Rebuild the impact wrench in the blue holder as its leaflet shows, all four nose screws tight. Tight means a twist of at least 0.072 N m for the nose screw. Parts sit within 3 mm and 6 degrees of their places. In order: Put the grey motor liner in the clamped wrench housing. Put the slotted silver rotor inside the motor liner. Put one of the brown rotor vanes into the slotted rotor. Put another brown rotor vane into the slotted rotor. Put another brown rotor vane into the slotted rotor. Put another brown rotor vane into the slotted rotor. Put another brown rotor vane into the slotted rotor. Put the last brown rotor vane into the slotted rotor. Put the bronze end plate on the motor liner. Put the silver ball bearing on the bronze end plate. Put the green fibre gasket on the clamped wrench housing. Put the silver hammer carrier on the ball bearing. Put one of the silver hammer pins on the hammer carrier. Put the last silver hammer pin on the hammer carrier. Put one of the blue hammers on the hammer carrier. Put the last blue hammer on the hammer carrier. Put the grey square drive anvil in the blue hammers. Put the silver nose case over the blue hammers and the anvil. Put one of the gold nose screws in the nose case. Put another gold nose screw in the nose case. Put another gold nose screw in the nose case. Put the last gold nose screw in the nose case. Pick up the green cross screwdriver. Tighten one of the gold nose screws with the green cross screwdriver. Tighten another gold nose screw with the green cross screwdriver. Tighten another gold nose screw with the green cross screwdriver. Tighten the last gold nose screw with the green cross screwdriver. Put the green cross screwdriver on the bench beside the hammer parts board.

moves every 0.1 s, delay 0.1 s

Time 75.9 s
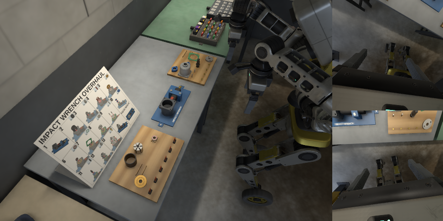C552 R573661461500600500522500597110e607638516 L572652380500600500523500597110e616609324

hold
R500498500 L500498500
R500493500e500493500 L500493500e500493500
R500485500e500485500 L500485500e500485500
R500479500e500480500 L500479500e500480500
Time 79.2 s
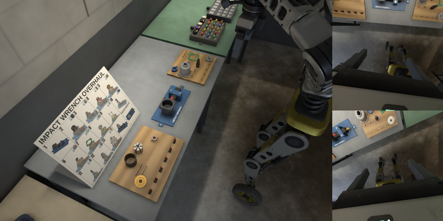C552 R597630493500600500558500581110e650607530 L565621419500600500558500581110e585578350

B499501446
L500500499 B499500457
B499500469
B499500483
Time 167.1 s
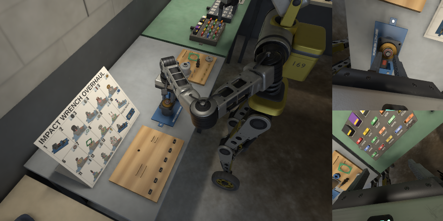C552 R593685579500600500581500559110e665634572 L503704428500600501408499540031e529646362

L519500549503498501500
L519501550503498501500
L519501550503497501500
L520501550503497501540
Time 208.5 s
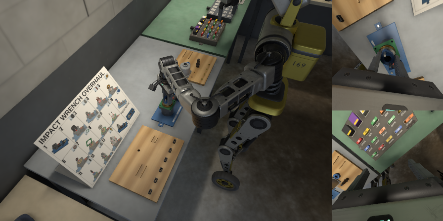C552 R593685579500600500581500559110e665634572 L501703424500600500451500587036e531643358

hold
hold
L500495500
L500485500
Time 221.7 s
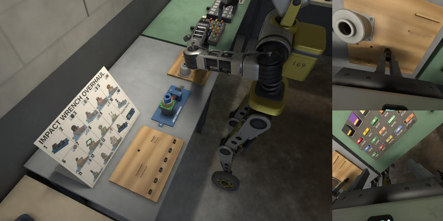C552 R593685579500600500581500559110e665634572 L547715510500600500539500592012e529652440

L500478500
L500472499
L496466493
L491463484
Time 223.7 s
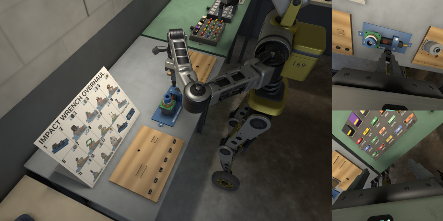C552 R593685579500600500581500559110e665634572 L506681434500600500541500591012e527635363

L486502473
L493509486
L497507495
hold
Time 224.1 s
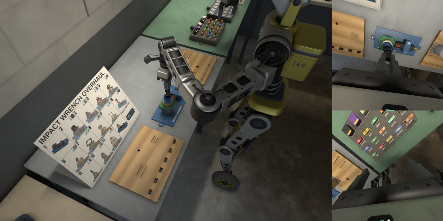C552 R593685579500600500581500559110e665634572 L501683424500600500541500591012e530636358

hold
L500501501
L500502501
L500504501
L501506501
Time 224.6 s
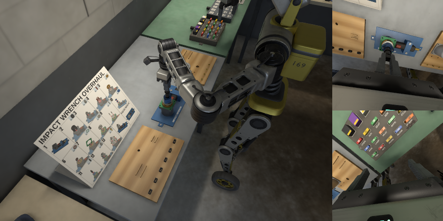C552 R593685579500600500581500559110e665634572 L501683424500600500541500591012e530636358

L501509500
L500511500
L500512500
L500512500
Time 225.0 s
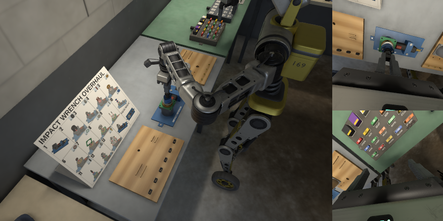C552 R593685579500600500581500559110e665634572 L501688424500600500541500591012e530638358

L500508500500500501500
L500502500
hold
hold
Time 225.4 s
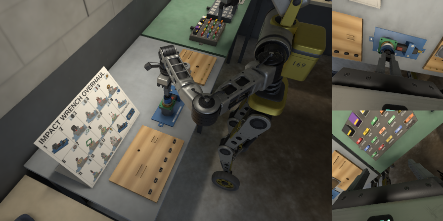C552 R593685579500600500581500559110e665634572 L501691424499600500541500591012e531638358

L500500500500500500514
L500500500500500500505
hold
hold
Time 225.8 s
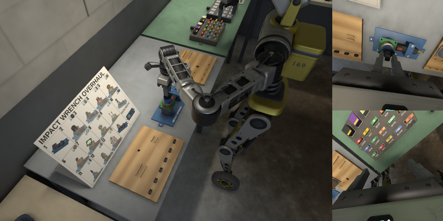C552 R593685579500600500581500559110e665634572 L501691424499600500541500591017e531638358

L500495500
L500486501
L504482511
L510486527
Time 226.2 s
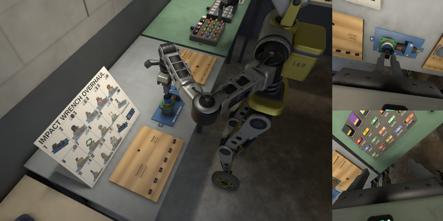C552 R593685579500600500581500559110e665634572 L502686426499600500541500591017e529637359

L514491540
L516496546e480497536
L517500548500500499521
L517500548
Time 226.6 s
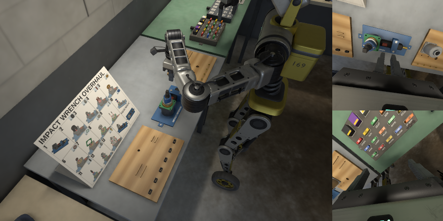C552 R593685579500600500581500559110e665634572 L509683445500600500541500591037e521637375

L517500547
L517500547
L517500547
L517500547
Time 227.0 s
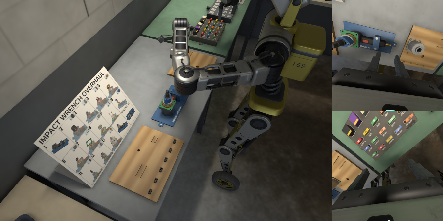C552 R593685579500600500581500559110e665634572 L516683466500600500541500591038e516637395

L517500548
L517500548
L516506545
L515515540
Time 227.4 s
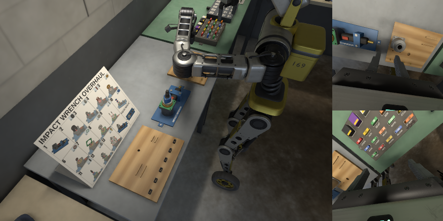C552 R593685579500600500581500559110e665634572 L524684487500600500541500591038e517637416

L511527529
L505538514
L501539503
L500530500
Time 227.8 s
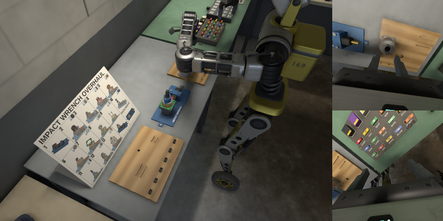C552 R593685579500600500581500559110e665634572 L527699495500600500541500591038e520644423

L500517500
L500506500
hold
hold
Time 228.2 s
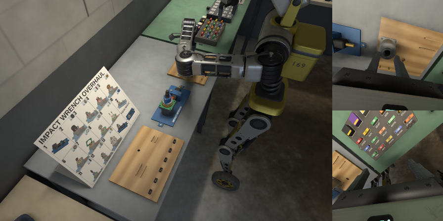C552 R593685579500600500581500559110e665634572 L527703495500600500541500591038e520646423

L500508500
L499515500
L500517500
L500514500
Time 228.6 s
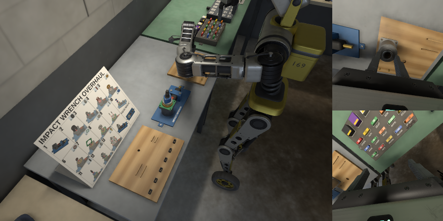C552 R593685579500600500581500559110e665634572 L527709495500600500541500591038e521649423

L500508500
hold
L500500500500500500483
hold
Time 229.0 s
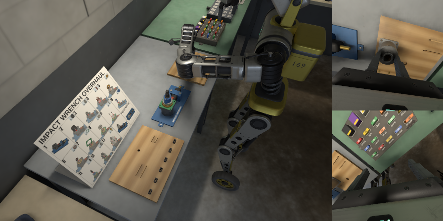C552 R593685579500600500581500559110e665634572 L527710495500600500541500591028e521650423

L500501500
hold
L500499500
L500493500500500500504
L499484497
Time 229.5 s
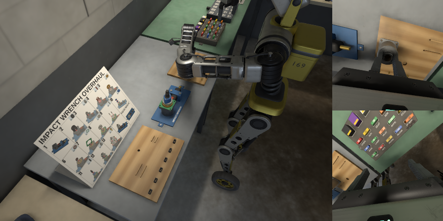C552 R593685579500600500581500559110e665634572 L527710495500600500541500591028e521650423

L495478486
L490476474
L487476465
L486477461
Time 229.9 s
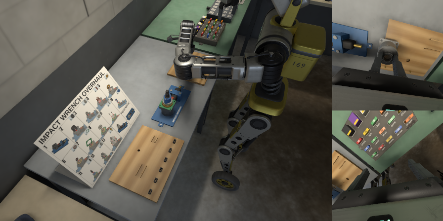C552 R593685579500600500581500559110e665634572 L523700485500600500541500591028e517644413

L486477459
L486478459
L485478459
L485478459
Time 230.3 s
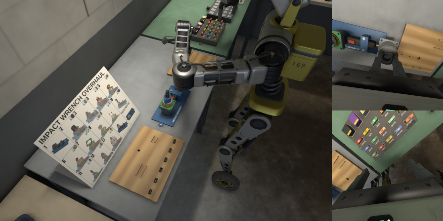C552 R593685579500600500581500559110e665634572 L516690467500600500541500591028e516639394

L485477459
L486478459
L486478459
L485478459
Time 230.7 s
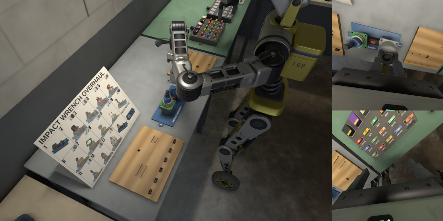C552 R593685579500600500581500559110e665634572 L510680448500600500541500591028e520635377

L485478460
L485478460
L486480462
L488484466500501500500
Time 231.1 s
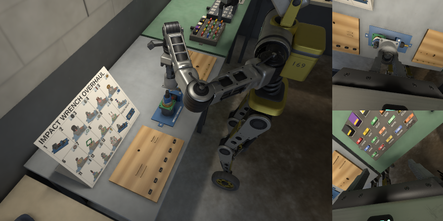C552 R593685579500600500581500559110e665634572 L503670430500600500541500591028e526632364

L492494477
L496504488
L498506496
hold
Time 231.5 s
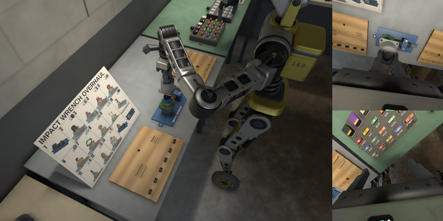C552 R593685579500600500581500559110e665634572 L501670424500600500542500591028e529632359

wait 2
L501500500
L502503500499499500500
L501510500
L500516501
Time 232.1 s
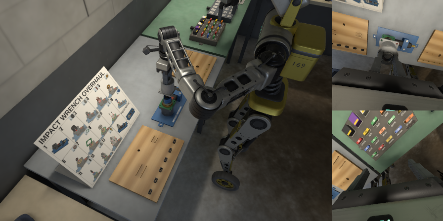C552 R593685579500600500581500559110e665634572 L501672424500600499541501591028e529633359

L500520500e503504495
L500521500e503502495
L500520500e502503497
L500518500e502506497
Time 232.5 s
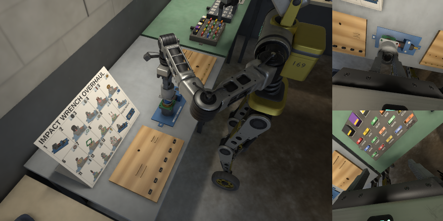C552 R593685579500600500581500559110e665634572 L501681424500600499541501591028e530635358

L500515500
L500511500
L500510500
L501512500
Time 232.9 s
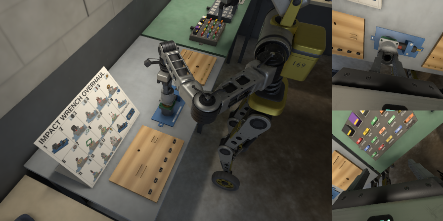C552 R593685579500600500581500559110e665634572 L501687424500600499541501591028e530636358

L501513500
L500511500
L500509500
L500507500
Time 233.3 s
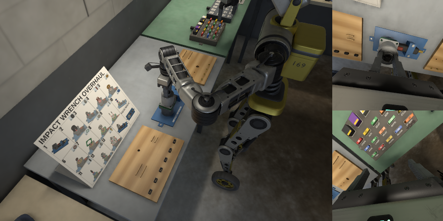C552 R593685579500600500581500559110e665634572 L501693424500600499541501591028e530638358

hold
L500500500
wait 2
L500500500500500501515
L500500500500500501507
